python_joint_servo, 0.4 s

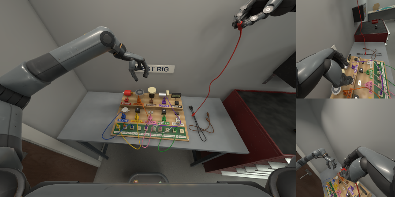R joints 66 79 -21 68 141 -95 15, 548 -322 560, -39 74 -56, 86 50 7, 7, tips 17 34 123, 25 59 124, 6 56 124, -14 43 56. L joints 69 60 -49 106 105 -66 10, 552 38 333, -28 -20 -94, -59 81 0, 36, tips 17 -20 124, 26 -73 125, 6 -74 124, -13 -40 66. Torso joints 749. Base. Head 0 49. Camera 129 0 641, 66 0 -75, 0 -100 0
right.servo_j([1.148, 1.384, -0.369, 1.183, 2.454, -1.652, 0.261])
right.gripper.move(0.007)
right.move_thumb(0.017, 0.034, 0.123)
right.move_index(0.025, 0.059, 0.124)
right.move_middle(0.006, 0.056, 0.124)
right.move_ring(-0.014, 0.043, 0.056)
left.servo_j([1.206, 1.050, -0.855, 1.849, 1.840, -1.145, 0.181])
left.gripper.move(0.036)
left.move_thumb(0.017, -0.020, 0.124)
left.move_index(0.026, -0.073, 0.125)
left.move_middle(0.006, -0.074, 0.124)
left.move_ring(-0.013, -0.040, 0.066)
torso.move(0.749)
base.move(0.000, 0.000, 0.000)
head.move(0.000, 0.849)

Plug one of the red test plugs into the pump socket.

right.servo_j([1.361, 1.388, -0.414, 1.129, 2.365, -1.652, 0.486])
right.gripper.move(0.000)
right.move_thumb(0.019, 0.048, 0.119)
right.move_index(0.024, 0.052, 0.122)
right.move_middle(0.006, 0.049, 0.121)
right.move_ring(-0.013, 0.043, 0.056)
left.servo_j([1.205, 1.049, -0.856, 1.848, 1.839, -1.144, 0.180])
left.move_index(0.025, -0.073, 0.125)
left.move_ring(-0.014, -0.041, 0.066)
